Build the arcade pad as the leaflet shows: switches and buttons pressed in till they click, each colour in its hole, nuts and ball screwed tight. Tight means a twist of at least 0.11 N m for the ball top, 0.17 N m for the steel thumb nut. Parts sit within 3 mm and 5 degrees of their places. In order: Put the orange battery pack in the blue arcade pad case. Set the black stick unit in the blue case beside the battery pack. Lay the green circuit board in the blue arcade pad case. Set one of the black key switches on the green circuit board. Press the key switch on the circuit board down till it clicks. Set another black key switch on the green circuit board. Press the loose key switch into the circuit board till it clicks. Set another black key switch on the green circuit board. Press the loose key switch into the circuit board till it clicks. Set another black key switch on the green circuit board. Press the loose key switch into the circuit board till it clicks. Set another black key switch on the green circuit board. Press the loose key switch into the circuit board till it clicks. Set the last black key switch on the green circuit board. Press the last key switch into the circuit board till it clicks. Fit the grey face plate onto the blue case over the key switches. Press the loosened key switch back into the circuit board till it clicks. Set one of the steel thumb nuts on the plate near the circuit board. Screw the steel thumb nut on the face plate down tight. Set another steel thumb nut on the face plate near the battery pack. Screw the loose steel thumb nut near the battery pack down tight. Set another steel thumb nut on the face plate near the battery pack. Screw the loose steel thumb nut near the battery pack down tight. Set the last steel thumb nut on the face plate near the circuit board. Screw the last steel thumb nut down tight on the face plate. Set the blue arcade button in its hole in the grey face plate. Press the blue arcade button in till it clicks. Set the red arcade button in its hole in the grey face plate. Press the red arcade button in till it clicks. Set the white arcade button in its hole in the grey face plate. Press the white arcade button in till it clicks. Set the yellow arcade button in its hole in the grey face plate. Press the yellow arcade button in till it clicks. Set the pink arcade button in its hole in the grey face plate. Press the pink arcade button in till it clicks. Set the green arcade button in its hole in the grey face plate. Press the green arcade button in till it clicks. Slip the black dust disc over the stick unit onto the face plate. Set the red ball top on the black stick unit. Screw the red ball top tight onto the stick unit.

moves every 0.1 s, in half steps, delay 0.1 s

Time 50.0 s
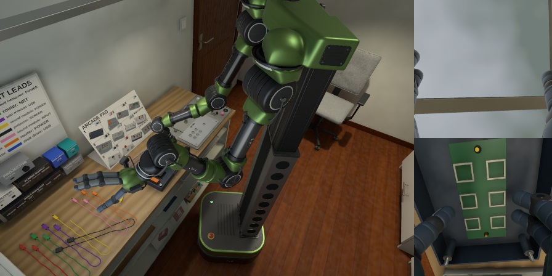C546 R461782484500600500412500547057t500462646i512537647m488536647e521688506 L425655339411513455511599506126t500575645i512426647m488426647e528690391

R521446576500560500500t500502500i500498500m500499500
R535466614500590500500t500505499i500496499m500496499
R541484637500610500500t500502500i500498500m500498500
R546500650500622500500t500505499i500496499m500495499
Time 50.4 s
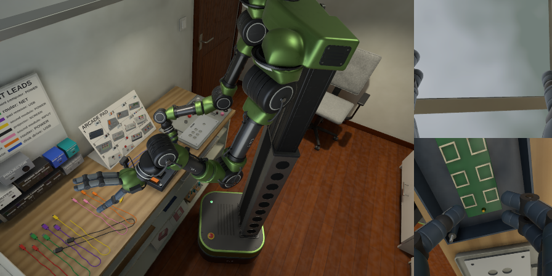C546 R463774493500600500426500567039t500472646i512528647m488528647e532691511 L425655339411513455511599506126t500575645i512426647m488426647e528690391

R547506653500626500500t500502500i500497500m500498500
R546510655500628500500t500502500
R544510654502628501500t500506498i500496499m500496499
R544510654502628501500t500501500i500499500m500499500
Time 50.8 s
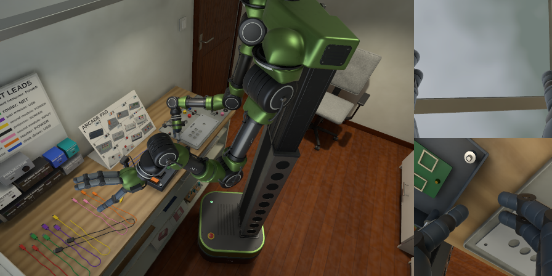C546 R468775514500600500475500597032t500475645i512524646m488524646e546693514 L425655340411513455511599506126t500575645i512426647m488426647e528690391

R544510654502628501500t500504499i500497499m500496499
R546510655502628501500t500499501i500500501m500501501
R545510656502628501500t500503500i500497500m500497500
R545510656503628499500t500499501i500500501m500500501
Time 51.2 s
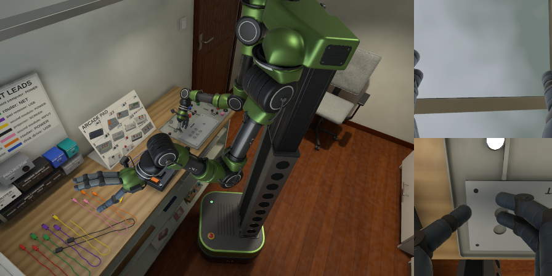C546 R476777541500600499551501586025t500479644i512522646m488522646e553693512 L425655339411513455511599506126t500575645i512426647m488426647e528690391

R545510656503628499500t500498501
R545510656503630499500
R545510656504628500500i500501500
R543508649504622500500
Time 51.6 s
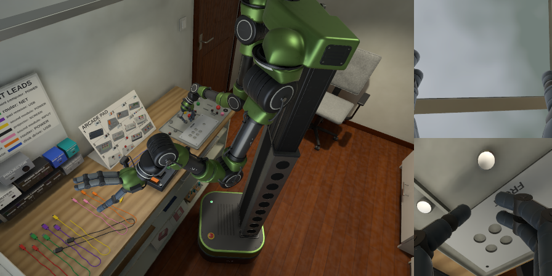C546 R482778566500600499594500533027t500478645i512521647m488522647e553693512 L425655340411513455511599506126t500575645i512426647m488426647e528690391

R540508636504612500500
R533506613502592501500
R525504587504570502500
R515502553503542499500
